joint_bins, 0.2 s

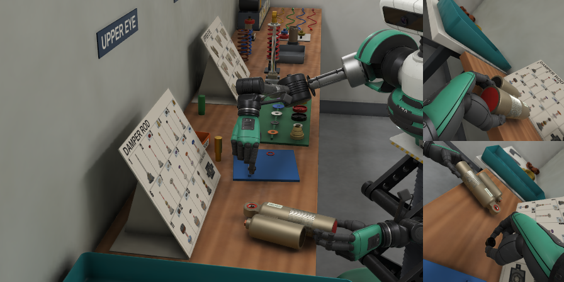R joints 74 27 -51 85 73 -76 -19, 594 -36 79, 0 0 -100, 44 90 0, 7, tips 16 32 124, 15 64 125, 7 45 63, -10 43 55, -22 42 51. L joints -13 25 2 119 3 -4 109, 524 234 25, 70 -72 -4, -72 -70 0, 48, tips 15 -12 125, 24 -76 125, 7 -74 125, -10 -43 56, -22 -42 51. Torso joints 173. Base. Camera 1161 1252 767, -30 -87 -40, -94 33 0

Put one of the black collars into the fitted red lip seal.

140 99 121 96 120 131 128 0 128 128 128 128 128 128 128 128 128 128 128 128 128 128 128 128 128 128 128 128 128 128 89 128 128 128 128 128 128 128 128 128 128 128 128 128 128 128 128 128 128 128
